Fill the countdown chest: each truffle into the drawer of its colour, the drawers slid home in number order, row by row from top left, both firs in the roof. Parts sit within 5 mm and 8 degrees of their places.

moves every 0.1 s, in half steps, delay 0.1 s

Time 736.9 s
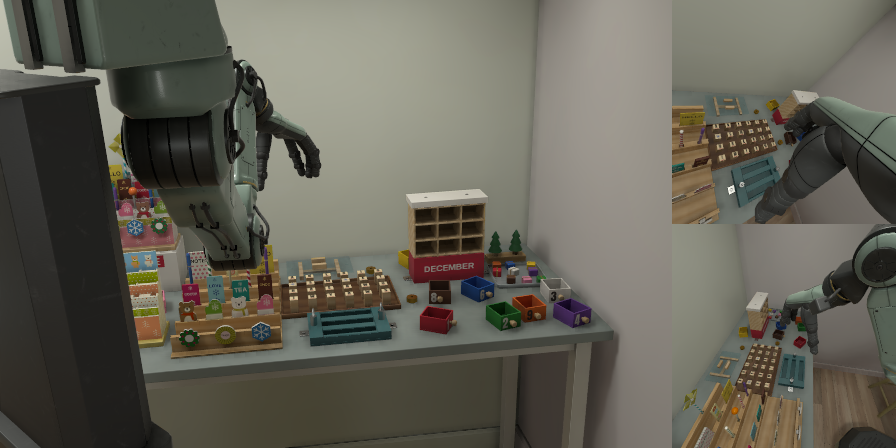C519 R464593610500600500568500574115t519487648i527625649m505626650r484626645e448600528

hold
Rm500498500
Ri497500500m500477498r500488501
Ri495500500m501448482r500451492
Ri493500499m502435455r502430465
Rm502452449r503439437
Rm502479463r504471444
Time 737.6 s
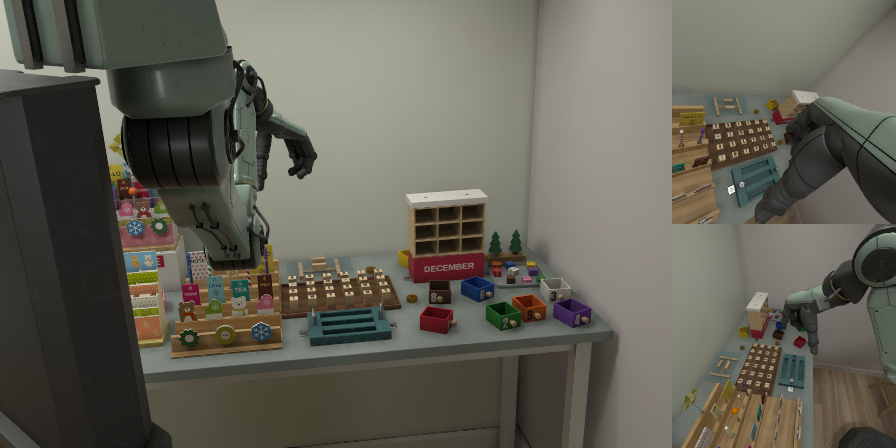C519 R464593610500600500568500574087t519487648i521622649m506563620r483564625e448600528

Rm501495485
Rm501498492r500500491
Ri499500500m500500494
R514508492t500503501i500497500
R535518477t500507501i500494500
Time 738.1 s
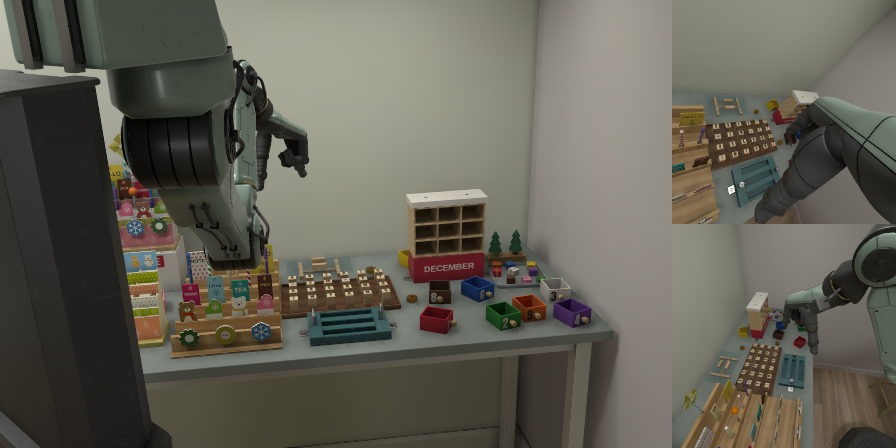C519 R464593610500600500568500574080t520487647i520620650m508553590r487549580e448600528

R557530465t500510501i500491500
R573538456t500511501i500491500
R579542452t500510500i500490500
R579542452t500511500i500489500
R575542452t500510500i500489500
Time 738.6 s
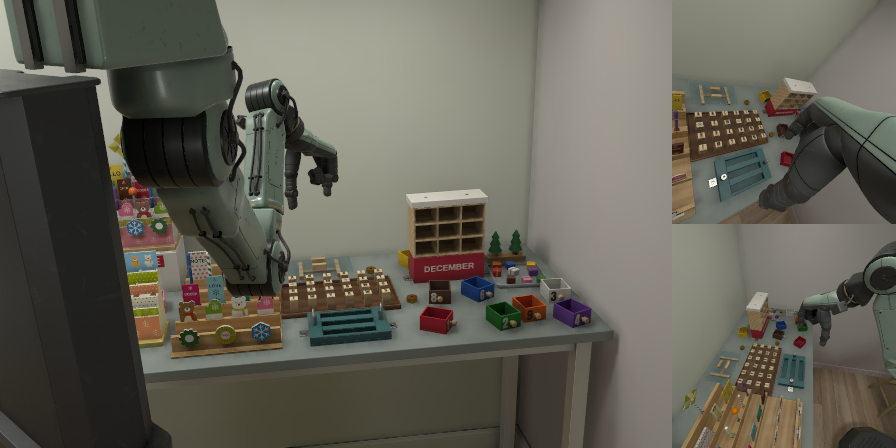C519 R482602599500600500568500574059t520502649i520606650m508553589r487548580e457609519

R575542452t500510500i500489500
R575542448t500510500i500489500
R571542444t500509500i500489500
R565542438t500509500i500489500
R558544433t500510500i501489500
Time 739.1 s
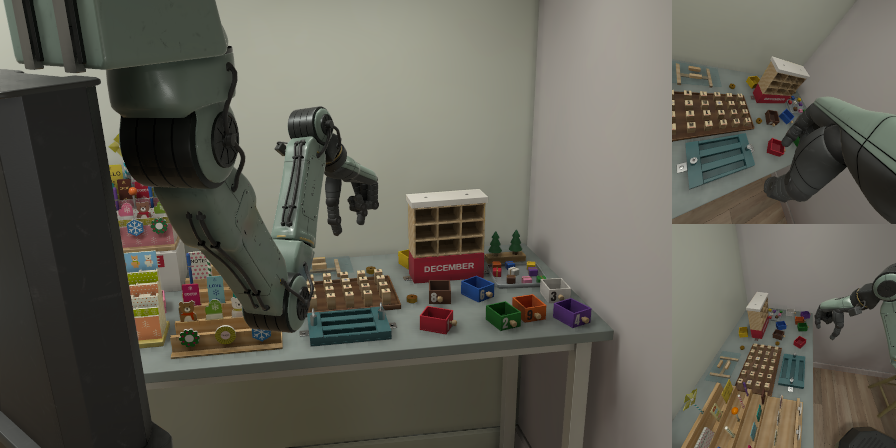C519 R503614584500600500568500574035t520517649i520589650m508553589r487548580e467619505

R552544427t500510500i501489500
R546542423t500510500i501488500
R540542421t500511500i500494500
R536544417t500511500i500494500
R532542415t500512500
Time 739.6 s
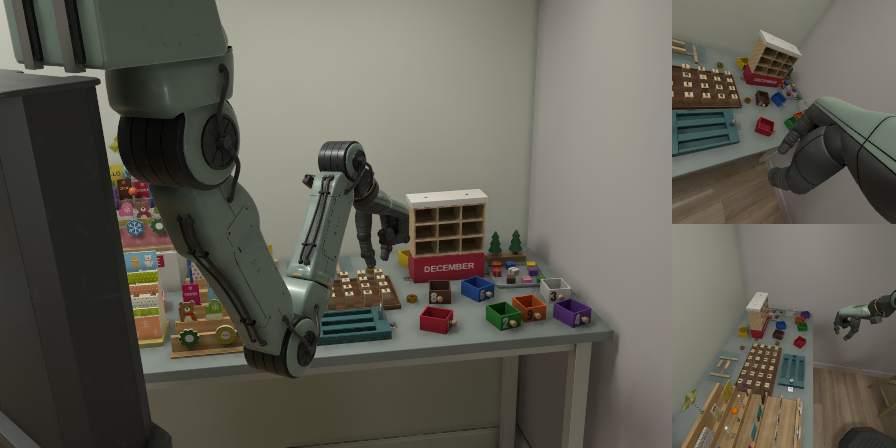C519 R516626563500600500568500574012t520532649i521574650m508553589r487548580e469629486

R530542415t500502499i501494499r500500499
R530542415t500506498i501491498m500500497r500500497
R530540417t500502500i500499500m500499500r500500499
R526536427t500503500i500499500
R523530439t500505499i500498499m500500499r500500499
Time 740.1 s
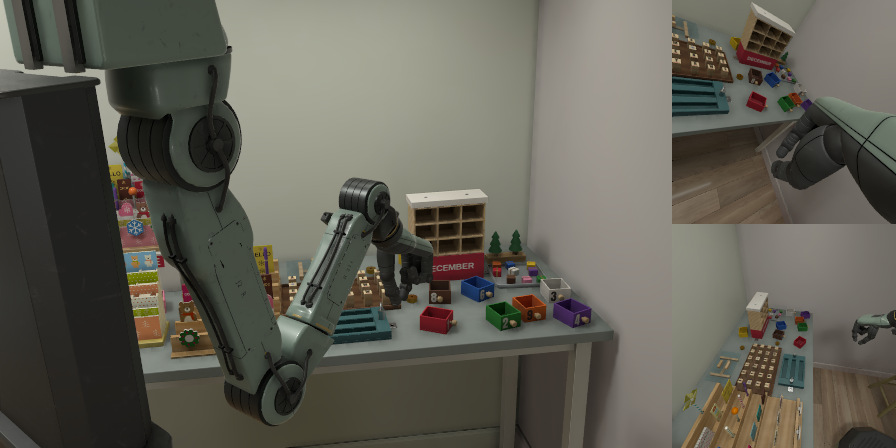C519 R524638539500600500568500574000t520541648i522567650m508552588r487548578e465636466

R515520462t500501500i500503500m500500501r500500501
R506508484
R500502498
hold
hold
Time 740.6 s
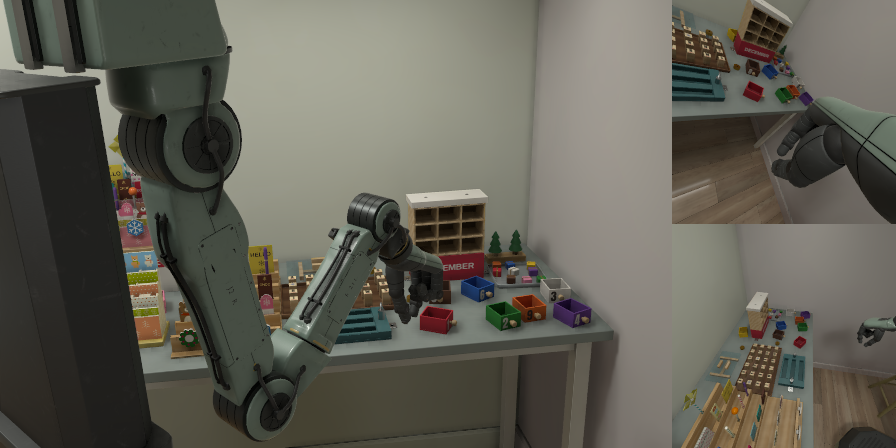C519 R527641532500600500568500574000t520542649i522570650m508552590r487548580e461637460

B502500502
B507500507
B515500513
B522500520
R502502506 B529501527
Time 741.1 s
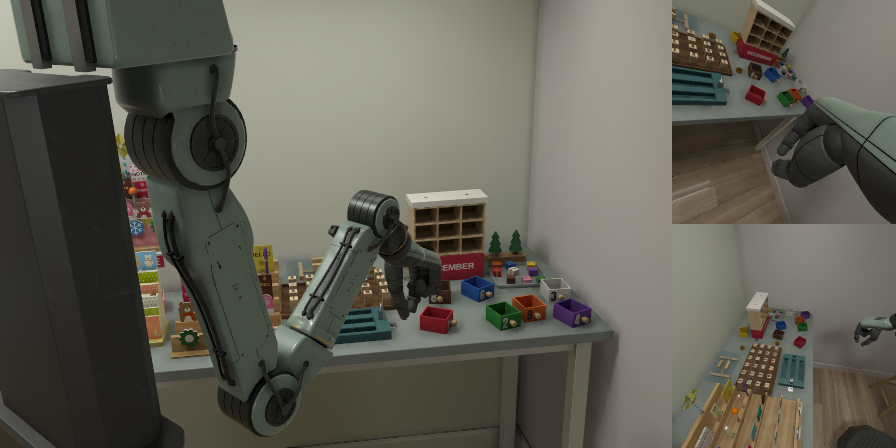C519 R527641538500600500566500575000t520542649i522570650m508552590r487548580e463637463

B536501533
B542501536
B546502541
B551502547
B555502548
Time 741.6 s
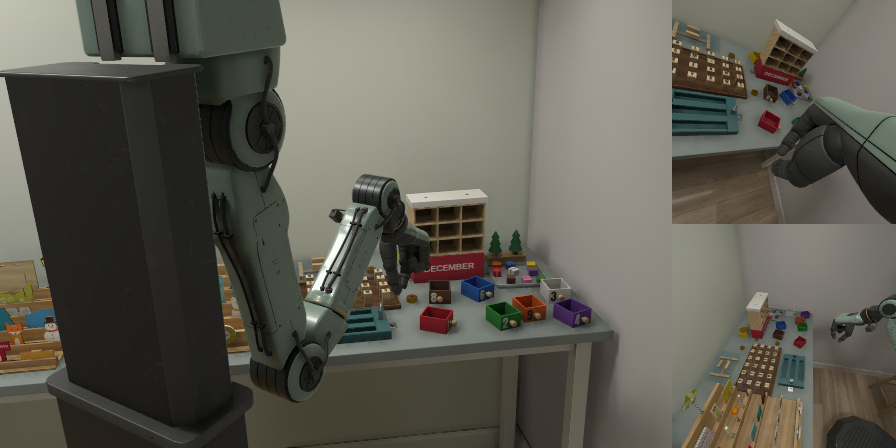C519 R525641568500600500554500584000t520542649i522570650m508552590r487548580e472637483

B558503551
B560503554
B562503554
R498500500 B562503555
B562503555
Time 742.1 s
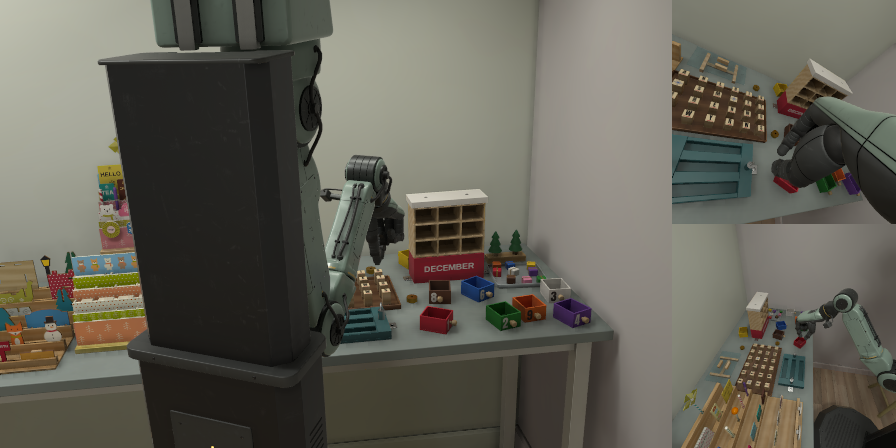C519 R516641610500600500536500593000t520542649i522570650m508552590r487548580e481637515

R498500500 B560503553
B558503552
B555503549
B552503545
B547502540
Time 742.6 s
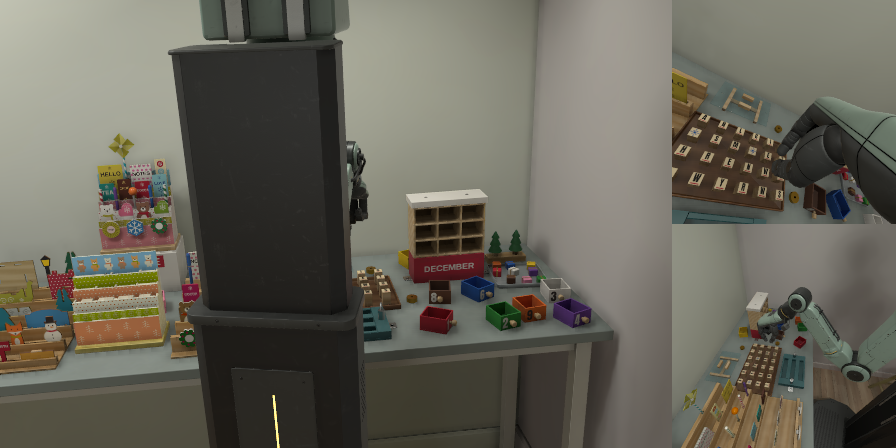C519 R497641649500600500516500599000t520542649i522570650m508552590r487548580e483637549

B541502535
B535502531
B529501525
B522501518
R502498498 B515501513
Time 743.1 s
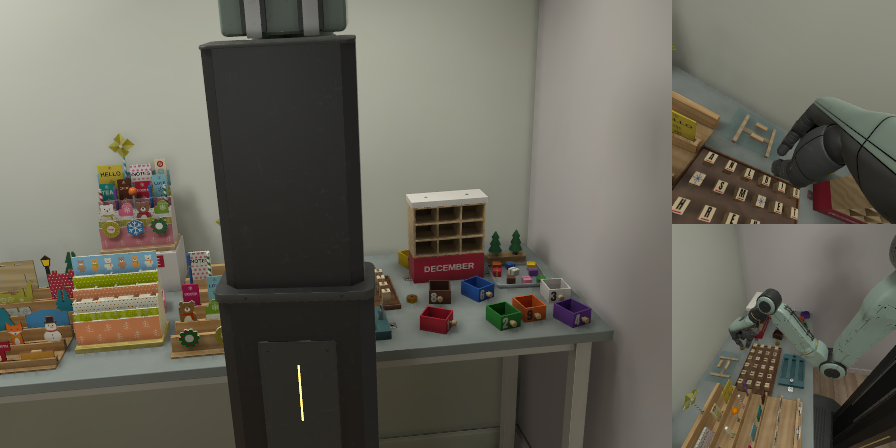C519 R483641671500600500504500600000t520542649i522570650m508552590r487548580e481637572

B508501508
R502498496
hold
hold
hold
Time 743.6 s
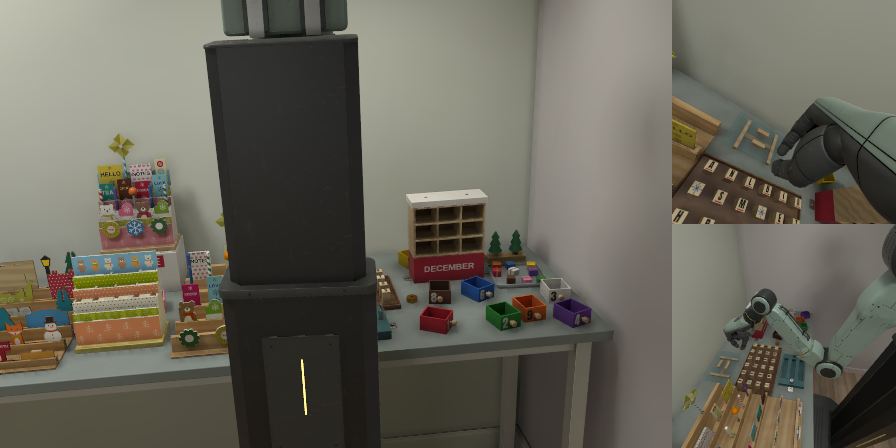C519 R481641673500600500502500600000t520542649i522570650m508552590r487548580e480637576

hold
hold
hold
hold
R500504500 B500500500
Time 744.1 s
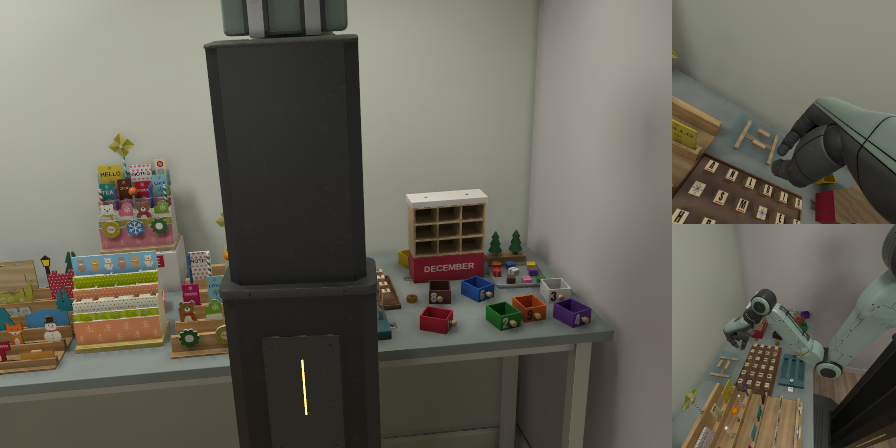C519 R481641673500600500502500600000t520542649i522570650m508552590r487548580e480637576

R500518500e500518500
R500534500e500536502
R500542500e500544500
R500540500e500542502
R500530500e500534502
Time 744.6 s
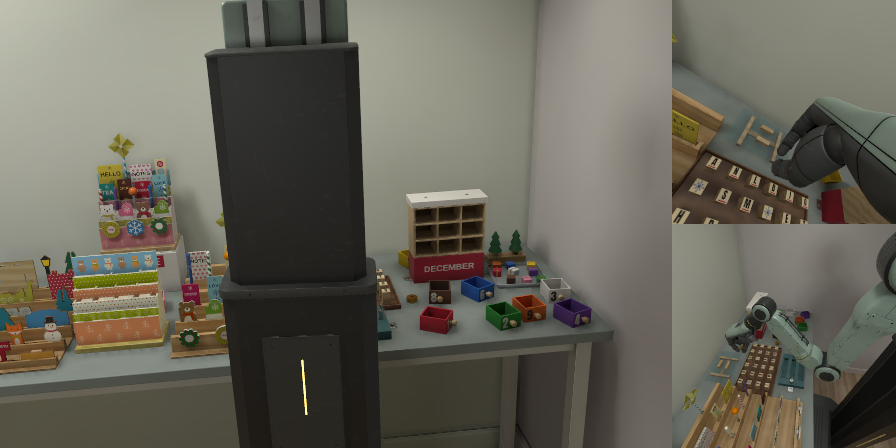C519 R481649673500600500502500600000t520542649i522570650m508552590r487548580e480643575

R500514500e500516502
R500502500
hold
hold
hold
R516494494
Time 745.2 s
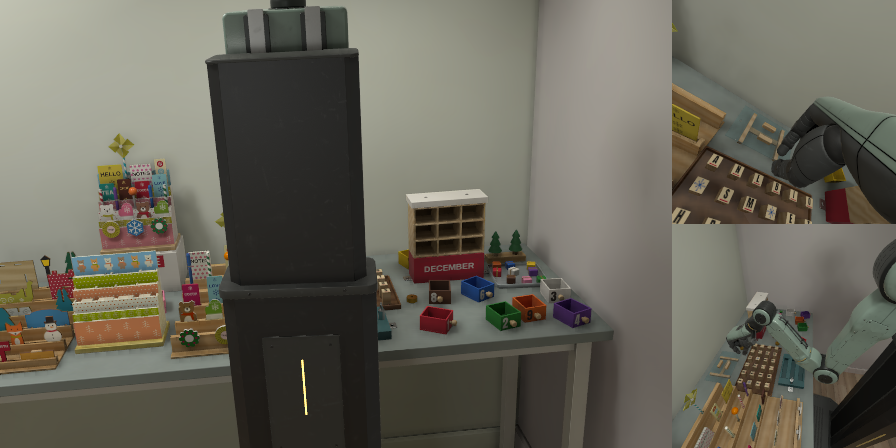C519 R481652673500600500502500600000t520542649i522570650m508552590r487548580e480648576

R536490483
R561498469500502502500
R583506458
R595514454498504504500
R597516454498508506500
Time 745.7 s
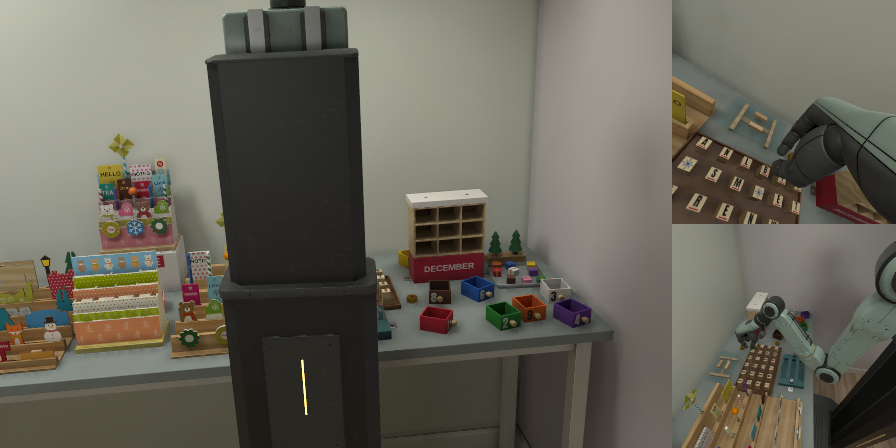C519 R493651667499600500503500600000t520542649i522570650m508552590r487548580e482648572

R595518454498508506500
R595518454500508506500
R597518452500510506500
R597518452498510506500
R597518458498508506500
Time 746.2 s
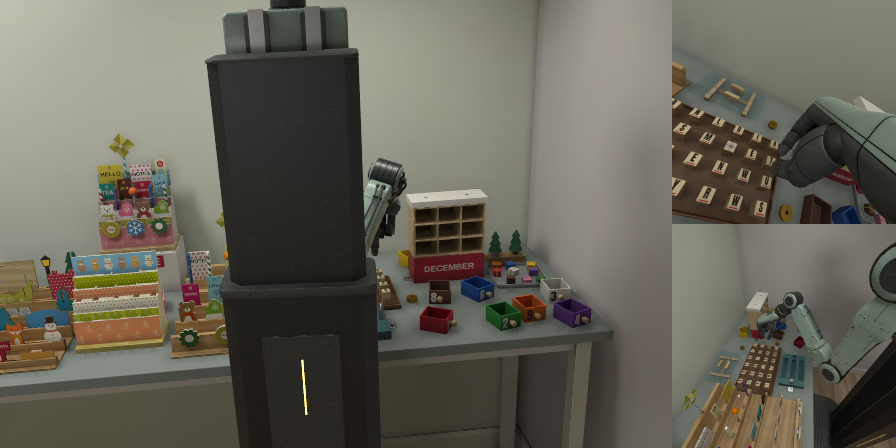C519 R520656654492600501511500599000t520542649i522570650m508552590r487548580e484649566

R599520464498508506500
R603520475498508506500
R606518487498508506500
R606518501498508506500
R604520515500510506500
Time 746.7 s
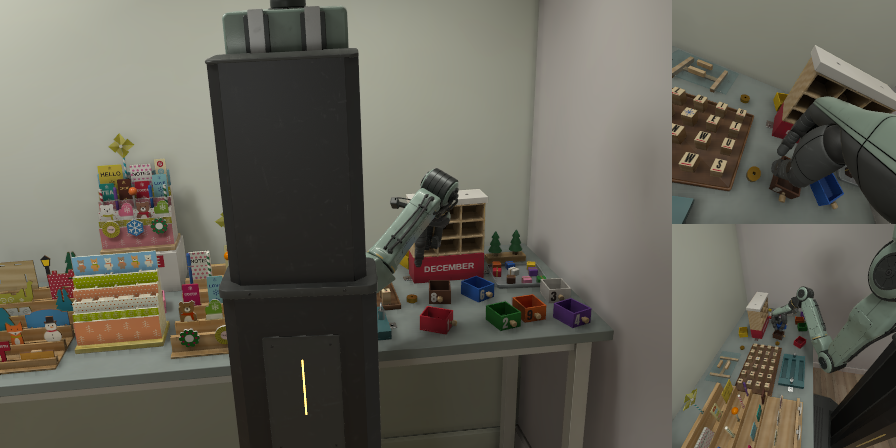C519 R548661645484599501518502598000t520542649i522570650m508552590r487548580e496647571

R603518530500510506500
R599516538500508506500
R597516544500508504500
R595518546502510504500
R591516544502510504500
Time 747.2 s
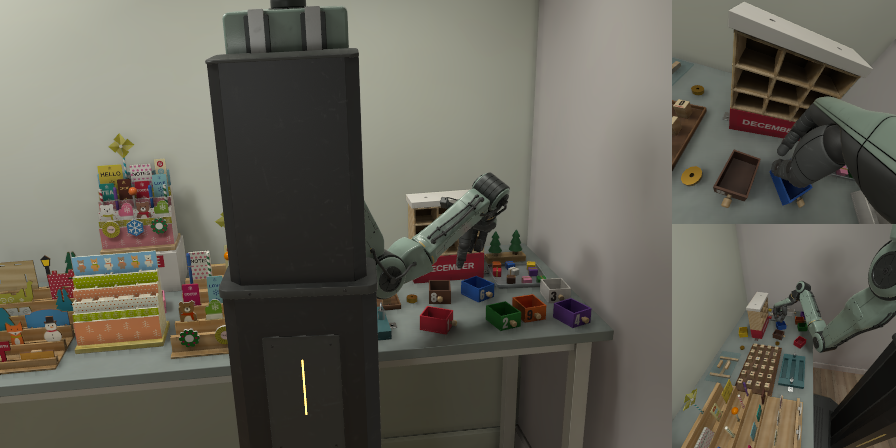C519 R576667653476597502525504597000t520542649i522570650m508552590r487548580e517639580

R585514542502508504500
R579514540502508504500
R573512536502506502500
R567512534502506500500
R559510531502504500500
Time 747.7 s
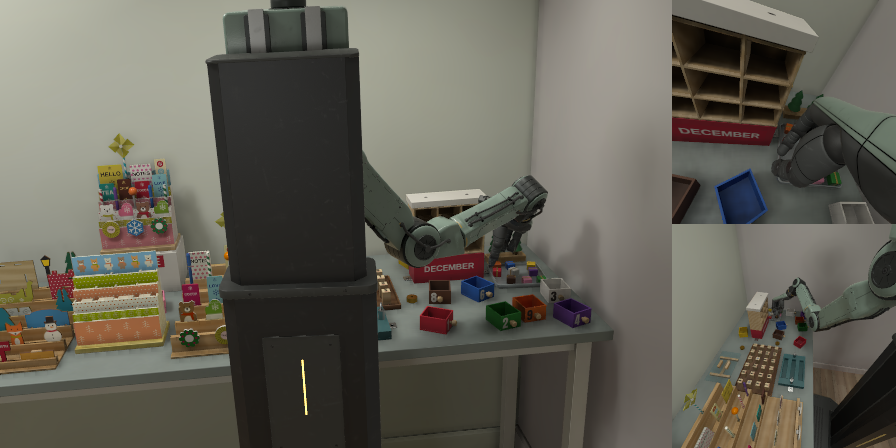C519 R599671663470595505532504595000t520542649i522570650m508552590r487548580e536625589

R553510529500504500500
R547508527
R539506523
R528504517
R512502510
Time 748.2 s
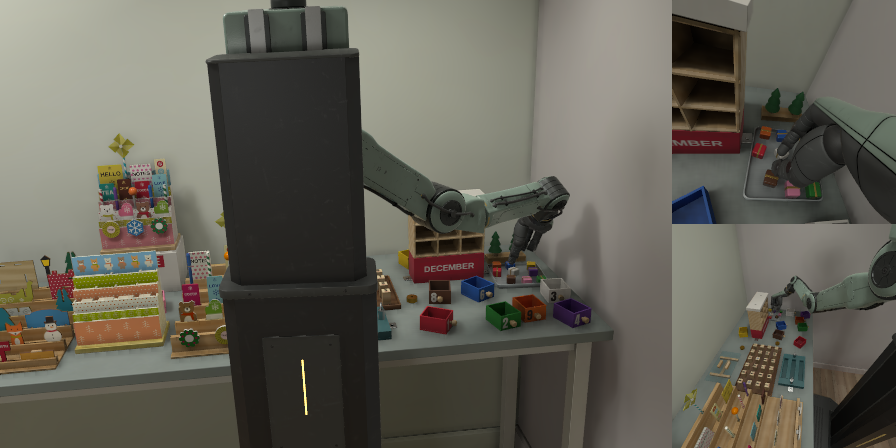C519 R614673670469595506534505594000t520542649i522570650m508552590r487548580e550609596

hold
R498500502
hold
R496508494
R486524480500498500500
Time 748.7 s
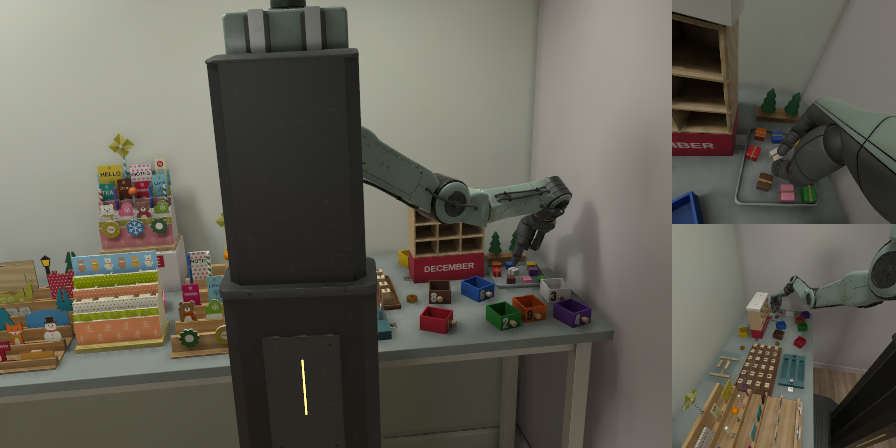C519 R616674672470595507534504594000t520542649i522570650m508552590r487548580e552606598

R477538473
R484540480
R494532492
R498516498
hold
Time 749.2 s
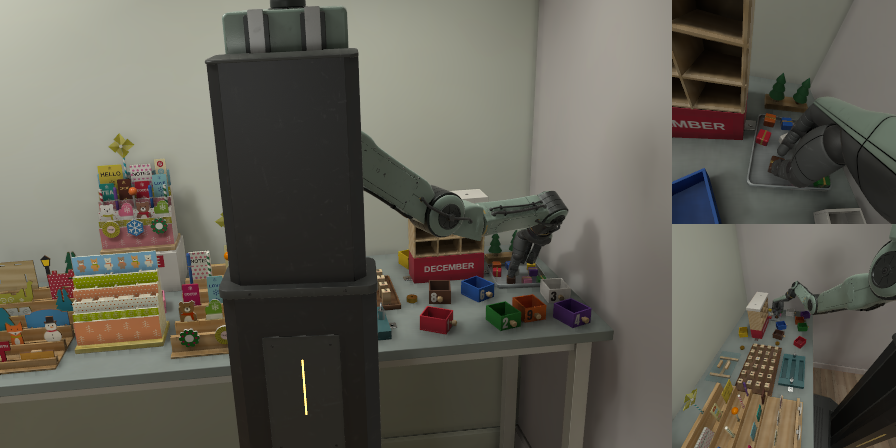C519 R612682667470595506533504594000t520542649i522570650m508552590r487548580e549612594

hold
Rt499499500
Rt500502500i500499500
Rt500504500i500497500
hold
